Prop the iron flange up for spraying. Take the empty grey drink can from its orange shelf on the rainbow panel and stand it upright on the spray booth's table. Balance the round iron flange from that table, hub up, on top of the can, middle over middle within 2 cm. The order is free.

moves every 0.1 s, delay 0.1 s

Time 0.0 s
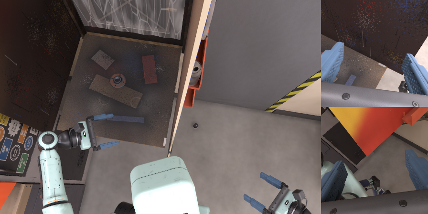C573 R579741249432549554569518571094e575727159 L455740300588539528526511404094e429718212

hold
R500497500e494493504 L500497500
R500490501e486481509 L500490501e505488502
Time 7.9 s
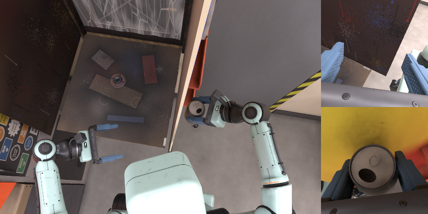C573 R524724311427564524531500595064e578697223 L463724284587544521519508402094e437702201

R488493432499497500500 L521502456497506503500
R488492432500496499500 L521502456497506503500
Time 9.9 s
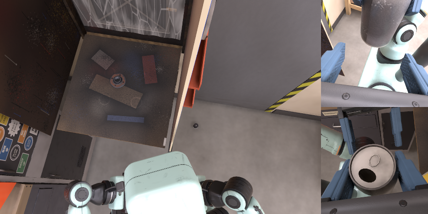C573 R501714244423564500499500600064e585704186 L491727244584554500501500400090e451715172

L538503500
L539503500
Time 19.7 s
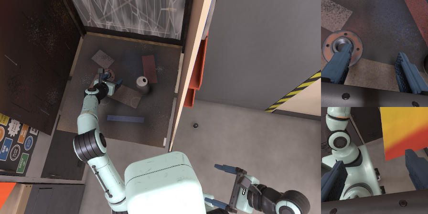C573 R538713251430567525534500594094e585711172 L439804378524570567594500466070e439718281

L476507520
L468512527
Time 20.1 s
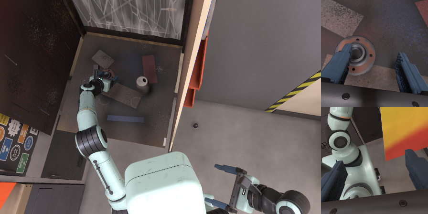C573 R538713251430567525534500594094e585711172 L431807385524570567594500466070e439723286

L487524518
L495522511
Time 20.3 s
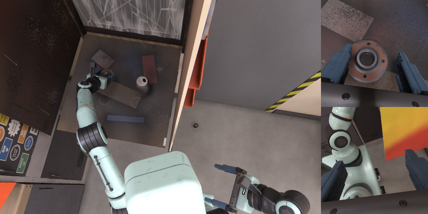C573 R538713251430567525534500594094e585711172 L427811389524570567594500466070e437729290

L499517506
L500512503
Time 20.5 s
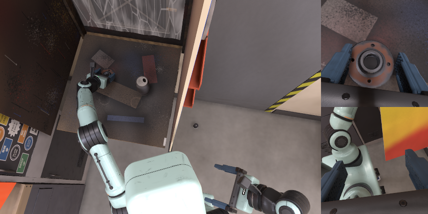C573 R538713251430567525534500594094e585711172 L427814391524570567594499466070e437733292

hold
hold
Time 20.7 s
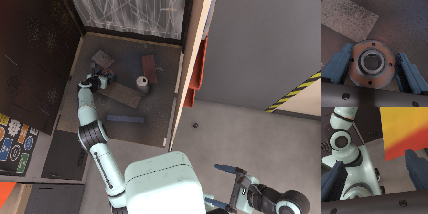C573 R538713251430567525534500594094e585711172 L427816391524570568594500467070e436735293

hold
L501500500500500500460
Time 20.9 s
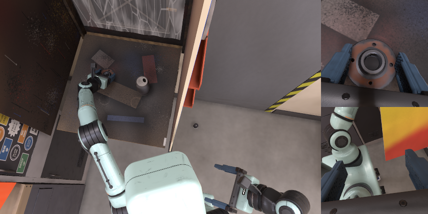C573 R538713251430567525534500594094e585711172 L427817391524570568594500467070e436735293

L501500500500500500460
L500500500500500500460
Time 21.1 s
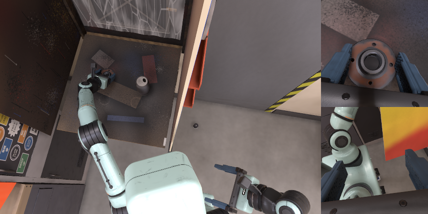C573 R538713251430567525534500594094e585711172 L427817391524570568594500467056e436735293

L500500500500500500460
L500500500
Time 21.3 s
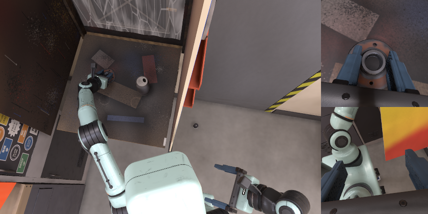C573 R538713251430567525534500594094e585711172 L427817391524570568594500467040e436735293

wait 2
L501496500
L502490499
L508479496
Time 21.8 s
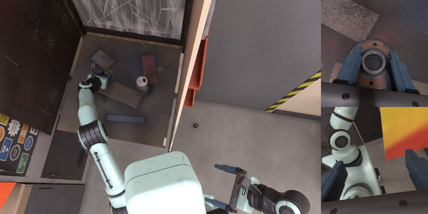C573 R538713251430567525534500594094e585711172 L427817391524570568594500467040e436735293

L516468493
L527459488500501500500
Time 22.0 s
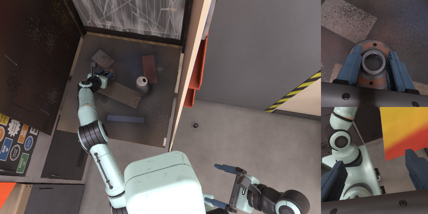C573 R538713251430567525534500594094e585711172 L428813391524570568594500467040e437733292

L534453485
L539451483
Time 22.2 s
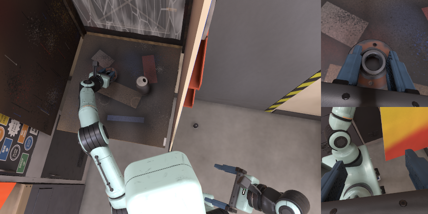C573 R538713251430567525534500594094e585711172 L432806389524570568594500466040e439728290

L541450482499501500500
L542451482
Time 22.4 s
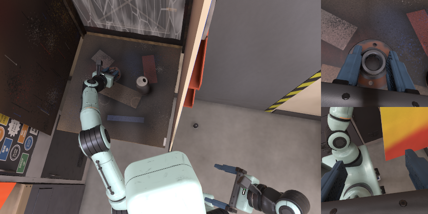C573 R538713251430567525534500594094e585711172 L439798386524570568594500466040e442721285

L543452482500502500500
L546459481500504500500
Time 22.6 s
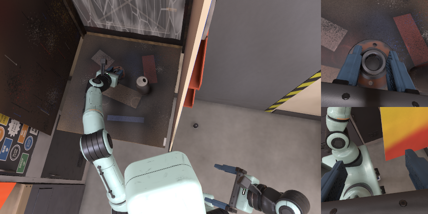C573 R538713251430567525534500594094e585711172 L448788382525570567594500465040e447712278

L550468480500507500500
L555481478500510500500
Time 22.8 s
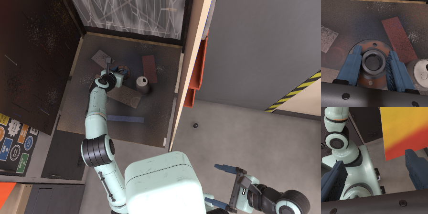C573 R538713251430567525534500594094e585711172 L453783380526570567593500464040e448710276

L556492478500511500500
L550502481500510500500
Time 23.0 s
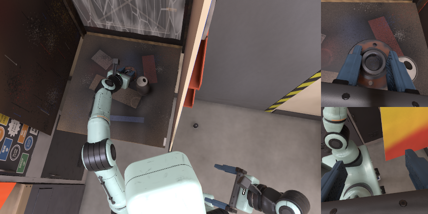C573 R538713251430567525534500594094e585711172 L462780376530570565591500458040e450707272

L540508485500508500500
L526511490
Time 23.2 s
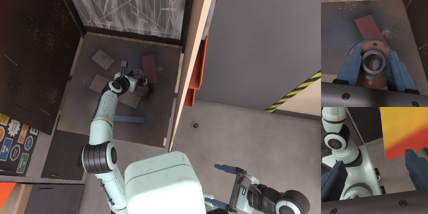C573 R538713251430567525534500594094e585711172 L471781373533570563588500453040e451705270

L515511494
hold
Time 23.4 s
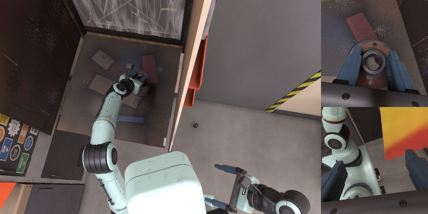C573 R538713251430567525534500594094e585711172 L476783371535570562587500451040e451705270

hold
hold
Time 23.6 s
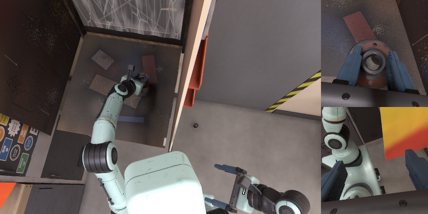C573 R538713251430567525534500594094e585711172 L476784371535570562587500451040e451705270

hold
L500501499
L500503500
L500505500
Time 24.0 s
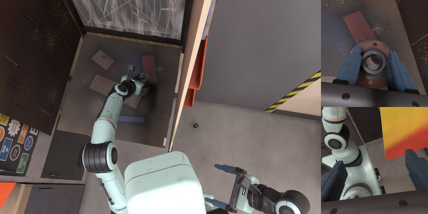C573 R538713251430567525534500594094e585711172 L476784371535570562587500451040e451705270

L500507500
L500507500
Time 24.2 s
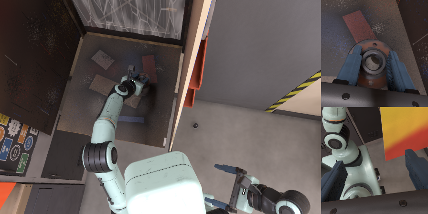C573 R538713251430567525534500594094e585711172 L476785371535570562587500451040e451705270

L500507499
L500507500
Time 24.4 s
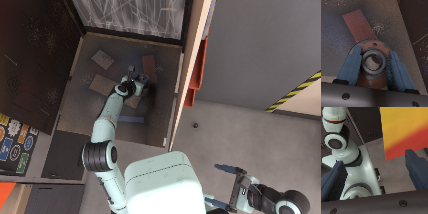C573 R538713251430567525534500594094e585711172 L476786371535570562587500451040e451706271

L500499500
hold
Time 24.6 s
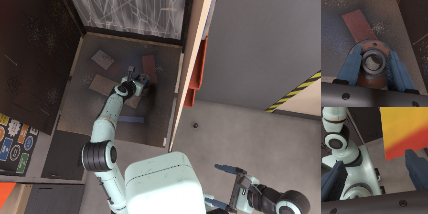C573 R538713251430567525534500594094e585711172 L476786371536569563587500451040e450706271

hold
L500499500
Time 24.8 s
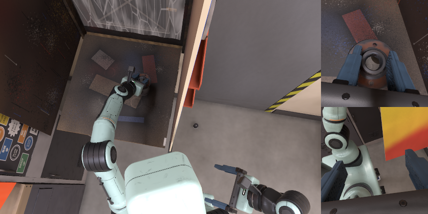C573 R538713251430567525534500594094e585711172 L476786371535570562587500451040e451706271

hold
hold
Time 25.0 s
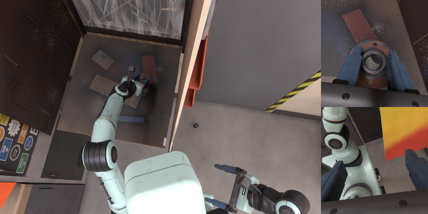C573 R538713251430567525534500594094e585711172 L476786371535570562587500451040e451706271

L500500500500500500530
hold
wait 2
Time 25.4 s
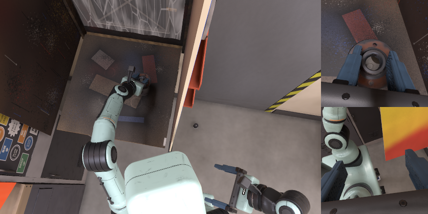C573 R538713251430567525534500594094e585711172 L476786371535570562587500451040e451706271

hold
hold
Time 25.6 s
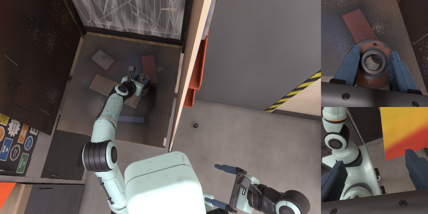C573 R538713251430567525534500594094e585711172 L476786371535570562587500451061e451706271

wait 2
L499498499
L498494497
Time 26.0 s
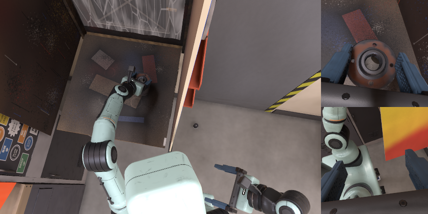C573 R538713251430567525534500594094e585711172 L476786371535570562587500451070e451706271

L496485493
L493475488
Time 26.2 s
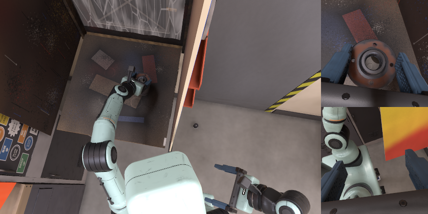C573 R538713251430567525534500594094e585711172 L476786371535570562587500451070e451705270

L489466481
L485459473
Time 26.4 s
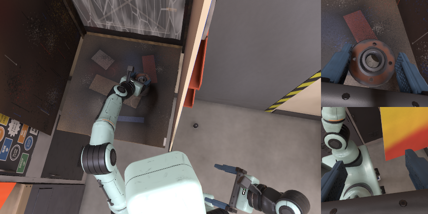C573 R538713251430567525534500594094e585711172 L475782369535570562587500451070e451704268

L482456468
L481455466
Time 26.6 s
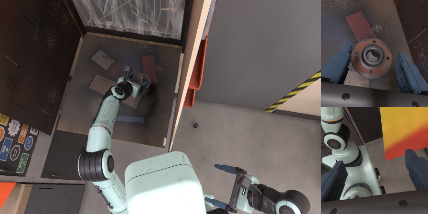C573 R538713251430567525534500594094e585711172 L473776365535570562587500451070e449701262

L483461469
L486470476
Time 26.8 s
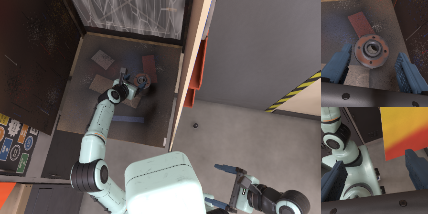C573 R538713251430567525534500594094e585711172 L470768360535570562587500451070e445699254

L491481485
L495490493
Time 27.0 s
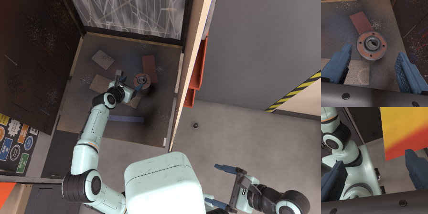C573 R538713251430567525534500594094e585711172 L467762355535570562587500451070e440698247

hold
hold
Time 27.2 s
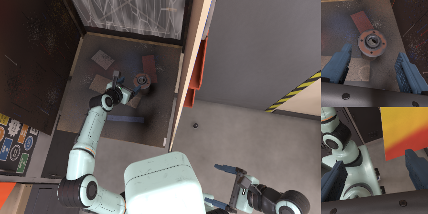C573 R538713251430567525534500594094e585711172 L466760353535570562587500451070e439698245

hold
hold
